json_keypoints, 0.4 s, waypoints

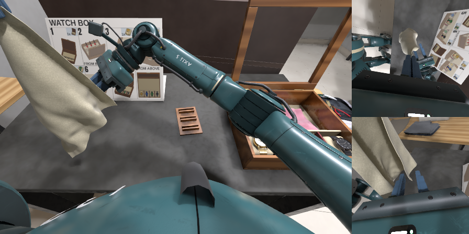R 373 264 185, -52 72 -46, 81 58 0, 28. L 315 264 383, 6 9 -99, 100 6 7, 2. Base. Head 6 49. Camera 107 8 431, 66 7 -75, 10 -100 0
{"right": {"points": [435.0, 177.1, 239.9, 353.5, 249.8, 184.8, 392.5, 277.5, 184.5]}, "left": {"points": [307.3, 253.5, 502.4, 325.4, 264.7, 383.8, 303.6, 263.5, 382.3]}, "base": [0.0, 0.0, 0.000], "head": [0.100, 0.851]}

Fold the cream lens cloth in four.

{"right": {"points": [433.9, 176.4, 240.1, 364.8, 257.9, 184.7, 381.2, 269.3, 184.6]}, "left": {"points": [306.8, 253.6, 502.3, 325.3, 264.7, 383.8, 303.7, 263.6, 382.3]}, "base": [0.0, -0.3, 0.000], "head": [0.101, 0.851]}
